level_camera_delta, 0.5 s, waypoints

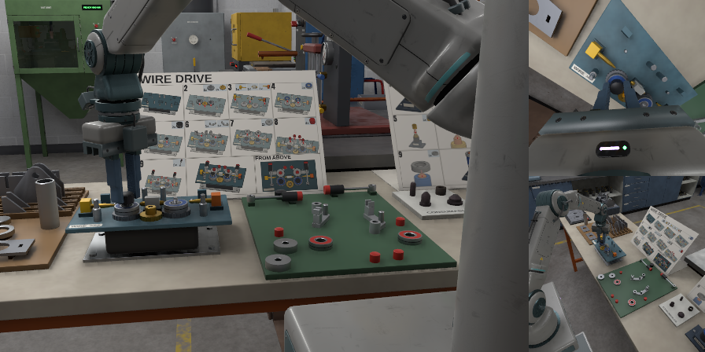R -228 255 828, 0 100 0, 58 0 81, 24. Base. Camera 358, 0 27 96, 100 1 0

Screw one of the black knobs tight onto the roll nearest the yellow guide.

R500502501501629501491 B500500500
